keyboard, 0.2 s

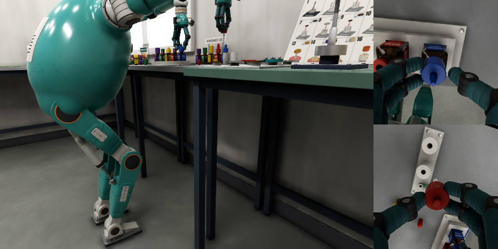R 173 -143 1104, 0 100 0, -58 0 -82, 17, tips 0 -18 144, 12 17 146, -12 15 146. L -25 -69 1181, 0 100 0, 62 0 -79, 28, tips 0 23 145, 12 -22 146, -12 -22 146. Base. Camera 883, 0 28 96, 100 2 0

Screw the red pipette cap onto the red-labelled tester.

R> x15 L> q22 index 0 -1 0 middle 0 -1 0
